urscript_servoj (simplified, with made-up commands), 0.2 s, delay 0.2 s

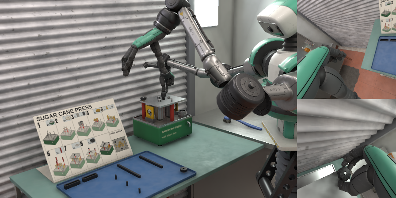R joints 53 46 -9 48 -1 -90 67, 483 -686 231, 0 -1 -100, -11 -99 1, 31, tips 14 22 125, 24 69 125, 6 68 125, -10 41 57, -22 42 51. L joints 89 41 -44 95 62 -109 38, 505 207 526, 0 0 -100, -100 0 0, 96, tips 15 12 123, 21 -106 124, 4 -106 125, -13 -107 122, -28 -104 102. Torso joints 446. Base. Camera 403 1315 739, 8 -96 -26, -100 -8 -4
right: servoj([0.9182, 0.7997, -0.1517, 0.8294, -0.0103, -1.5742, 1.1651])
right: rq_move(173)
right: set_thumb([0.014, 0.022, 0.125])
right: set_index([0.024, 0.069, 0.125])
right: set_middle([0.006, 0.068, 0.125])
right: set_ring([-0.010, 0.041, 0.057])
right: set_little([-0.022, 0.042, 0.051])
left: servoj([1.5500, 0.7113, -0.7689, 1.6602, 1.0868, -1.9014, 0.6666])
left: rq_move(0)
left: set_thumb([0.015, 0.012, 0.123])
left: set_index([0.021, -0.106, 0.124])
left: set_middle([0.004, -0.106, 0.125])
left: set_ring([-0.013, -0.107, 0.122])
left: set_little([-0.028, -0.104, 0.102])
set_torso([0.446])
set_base([0.000, 0.000, 0.0000])

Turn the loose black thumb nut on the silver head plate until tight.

right: servoj([0.5658, 0.9629, 0.0686, 1.1019, 0.4953, -1.2850, 0.4149])
right: rq_move(164)
right: set_thumb([0.014, 0.021, 0.125])
right: set_index([0.024, 0.072, 0.125])
right: set_middle([0.006, 0.070, 0.125])
right: set_ring([-0.010, 0.041, 0.059])
right: set_little([-0.021, 0.040, 0.053])
left: servoj([1.5504, 0.7107, -0.7696, 1.6601, 1.0860, -1.9015, 0.6668])
set_base([0.000, 0.000, -0.0001])
